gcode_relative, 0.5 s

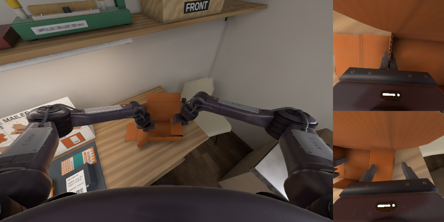R 527 -88 95, 35 12 -93, 21 -98 -5, 75. L 521 126 18, 29 0 -96, 1 -100 0, 2. Base. Head 0 52. Camera 127 -2 708, 62 0 -78, 0 -100 0

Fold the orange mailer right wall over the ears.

T1 G91 G1 X-3.8 Y2.7 Z-39.5 A-1.0 B-10.7 C-8.5 S53.9
T2 G91 G1 X0.1 Y0.3 Z-0.1 A0.0 B0.0 C0.0 S0.2
